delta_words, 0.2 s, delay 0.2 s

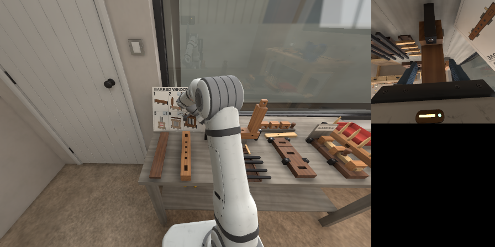R 161 471 601, 75 66 -1, 1 0 100, 72. Base. Camera 1363, 0 62 79, 100 0 0

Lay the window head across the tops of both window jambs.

R left 54 up 20 near 9 tipnear 7 ccw 10 tipright 4 B500500500
